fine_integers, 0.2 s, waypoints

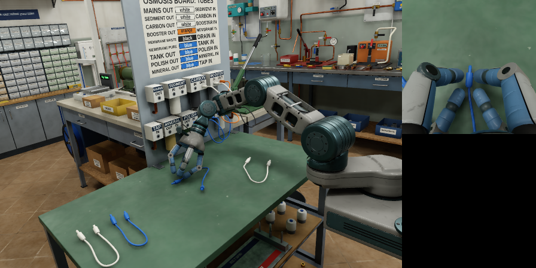R 645 299 39, -4 67 -74, 74 -48 -47, 28, tips 0 -24 157, 23 0 156, 0 23 157, -22 0 156. Base. Camera -134 903 538, 69 -64 -34, -70 -71 -8
64460,29905,3858,-22184,-10014,-3303,2789,0,-2425,15691,2302,0,15635,0,2264,15654,-2241,0,15625,0,0,0

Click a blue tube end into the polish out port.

64407,30039,2035,-22091,-10040,-3326,1891,0,-1838,15758,1934,0,15709,0,1804,15747,-1900,0,15746,-2,-1,-1
